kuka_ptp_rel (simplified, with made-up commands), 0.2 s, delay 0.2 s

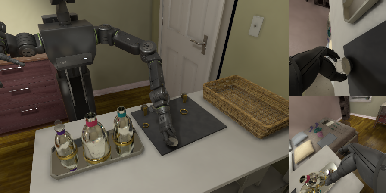R joints 152 81 -120 137 -100 80 -38, 443 -267 376, 55 57 -61, 44 -82 -37, 81, tips 13 -10 103, 18 89 104, 3 90 105, -11 90 102, -24 88 86. L joints 80 34 -107 59 59 -20 -8, 728 258 49, 47 40 -79, -65 76 0, 49, tips 12 -8 105, 20 -71 106, 5 -70 105, -8 -34 55, -18 -32 50. Torso joints 707. Base. Camera 1203 -150 673, -73 41 -55, 49 87 0

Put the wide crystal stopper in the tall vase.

L: GRIP(28.1)
L: SET_thumb({thumb_x 0.0, thumb_y -12.3, thumb_z 0.0})
L: SET_index({index_x -0.7, index_y 11.4, index_z 0.1})
L: SET_middle({middle_x 0.0, middle_y 12.1, middle_z 0.0})
